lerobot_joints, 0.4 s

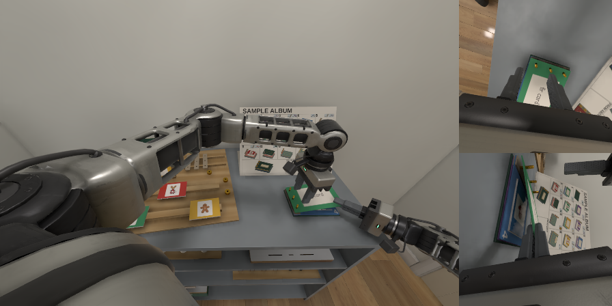R joints 67 12 -121 22 25 72 137, 584 -44 57, 11 98 -17, -16 19 97, 1. L joints 82 20 -87 81 82 -89 16, 492 63 114, 0 0 -100, 71 71 0, 42. Torso joints 468. Base. Camera 109 53 505, 63 49 -60, 62 -79 0
{"right_j1.pos": 67.0, "right_j2.pos": 12.0, "right_j3.pos": -120.5, "right_j4.pos": 22.4, "right_j5.pos": 25.2, "right_j6.pos": 71.8, "right_j7.pos": 137.1, "right_grip.pos": 1, "left_j1.pos": 81.7, "left_j2.pos": 19.8, "left_j3.pos": -87.2, "left_j4.pos": 80.7, "left_j5.pos": 82.2, "left_j6.pos": -88.9, "left_j7.pos": 15.8, "left_grip.pos": 38, "t1.pos": 468.4, "forward.pos": 0.0, "left.pos": 0.0, "turn_left.pos": 0.0}

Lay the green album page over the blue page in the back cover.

{"right_j1.pos": 68.2, "right_j2.pos": 13.4, "right_j3.pos": -120.8, "right_j4.pos": 25.9, "right_j5.pos": 24.8, "right_j6.pos": 69.6, "right_j7.pos": 136.1, "right_grip.pos": 34, "left_j1.pos": 83.1, "left_j2.pos": 36.4, "left_j3.pos": -86.8, "left_j4.pos": 89.0, "left_j5.pos": 84.4, "left_j6.pos": -89.1, "left_j7.pos": 28.3, "left_grip.pos": 36, "t1.pos": 465.5, "forward.pos": 0.0, "left.pos": 0.0, "turn_left.pos": 0.0}
